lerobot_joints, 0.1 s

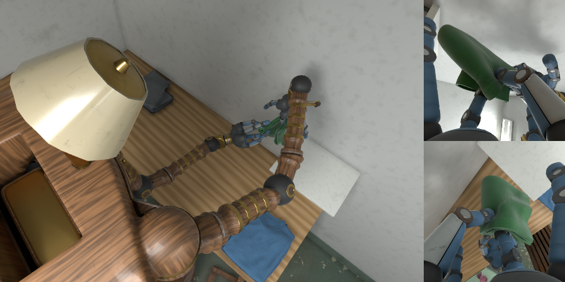R joints 12 66 -56 66 -132 102 32, 861 -56 1390, 11 1 -99, -99 -12 -11, 5, tips 0 -14 179, 116 0 177, -2 11 184, -115 0 178. L joints 101 -16 -98 84 -74 34 -44, 805 -5 1309, 86 -44 24, 39 89 24, 6, tips 0 13 180, 124 0 174, 0 -13 181, -118 0 176. Torso joints 763. Base. Camera 59 -377 2520, 35 35 -87, 77 -64 6
{"right_j1.pos": 11.8, "right_j2.pos": 65.6, "right_j3.pos": -55.6, "right_j4.pos": 65.6, "right_j5.pos": -131.7, "right_j6.pos": 102.0, "right_j7.pos": 32.1, "right_grip.pos": 3, "right_thumb_x.pos": 0.0, "right_thumb_y.pos": -14.2, "right_thumb_z.pos": 179.4, "right_index_x.pos": 115.6, "right_index_y.pos": 0.1, "right_index_z.pos": 177.4, "right_middle_x.pos": -1.8, "right_middle_y.pos": 10.5, "right_middle_z.pos": 184.0, "right_ring_x.pos": -115.2, "right_ring_y.pos": -0.1, "right_ring_z.pos": 177.5, "left_j1.pos": 101.4, "left_j2.pos": -16.5, "left_j3.pos": -98.0, "left_j4.pos": 83.6, "left_j5.pos": -74.0, "left_j6.pos": 34.0, "left_j7.pos": -44.4, "left_grip.pos": 3, "left_thumb_x.pos": 0.0, "left_thumb_y.pos": 12.8, "left_thumb_z.pos": 180.3, "left_index_x.pos": 123.7, "left_index_y.pos": 0.0, "left_index_z.pos": 174.0, "left_middle_x.pos": 0.3, "left_middle_y.pos": -12.6, "left_middle_z.pos": 180.6, "left_ring_x.pos": -118.2, "left_ring_y.pos": -0.1, "left_ring_z.pos": 176.2, "t1.pos": 762.7, "forward.pos": 0.0, "left.pos": 0.0, "turn_left.pos": 0.0}

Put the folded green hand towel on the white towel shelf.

{"right_j1.pos": 11.6, "right_j2.pos": 65.6, "right_j3.pos": -55.6, "right_j4.pos": 65.5, "right_j5.pos": -131.7, "right_j6.pos": 102.0, "right_j7.pos": 32.3, "right_grip.pos": 0, "right_thumb_x.pos": 0.0, "right_thumb_y.pos": 2.5, "right_thumb_z.pos": 170.0, "right_index_x.pos": 115.2, "right_index_y.pos": 0.2, "right_index_z.pos": 176.6, "right_middle_x.pos": -0.2, "right_middle_y.pos": -20.6, "right_middle_z.pos": 166.2, "right_ring_x.pos": -115.2, "right_ring_y.pos": 0.1, "right_ring_z.pos": 177.1, "left_j1.pos": 101.5, "left_j2.pos": -16.4, "left_j3.pos": -97.9, "left_j4.pos": 83.5, "left_j5.pos": -73.9, "left_j6.pos": 34.2, "left_j7.pos": -44.4, "left_grip.pos": 0, "left_thumb_x.pos": 0.0, "left_thumb_y.pos": -5.4, "left_thumb_z.pos": 169.5, "left_index_x.pos": 123.3, "left_index_y.pos": 0.0, "left_index_z.pos": 174.2, "left_middle_x.pos": 0.2, "left_middle_y.pos": 13.3, "left_middle_z.pos": 164.7, "left_ring_x.pos": -116.2, "left_ring_y.pos": -0.1, "left_ring_z.pos": 176.8, "t1.pos": 762.7, "forward.pos": 0.0, "left.pos": 0.0, "turn_left.pos": -0.1}
